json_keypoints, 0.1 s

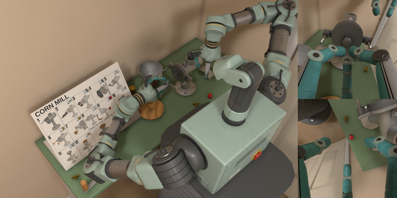R 348 -272 239, 0 1 -100, 62 -78 -1, 68, tips 0 -42 146, 37 21 146, -36 21 147. L 455 -133 168, 6 -100 -5, -76 -8 64, 15, tips 0 11 144, 10 -6 144, -21 -12 147. Base. Camera -216 516 1227, 48 -39 -79, -63 -77 0
{"right": {"points": [347.8, -272.6, 359.4, 320.1, -237.4, 239.6, 375.2, -306.5, 239.1], "thumb": [0.0, -41.9, 146.5], "index": [36.9, 21.3, 146.4], "middle": [-36.4, 21.1, 146.8]}, "left": {"points": [447.4, -13.7, 173.4, 441.4, -134.8, 178.9, 468.4, -132.0, 156.2], "thumb": [0.0, 11.3, 144.5], "index": [9.6, -6.4, 144.3], "middle": [-20.9, -12.1, 147.1]}, "base": [0.0, 0.0, 0.000]}

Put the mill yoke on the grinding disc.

{"right": {"points": [347.7, -272.7, 359.4, 320.1, -237.6, 239.6, 375.0, -306.5, 239.2], "thumb": [0.0, -42.2, 146.3], "index": [36.5, 21.2, 146.3], "middle": [-36.2, 20.9, 146.1]}, "left": {"points": [447.2, -15.7, 176.9, 447.3, -136.1, 173.6, 464.0, -134.1, 162.8], "thumb": [-2.0, 7.0, 142.4], "index": [-2.3, -8.4, 139.3], "middle": [5.5, 1.4, 132.9]}}
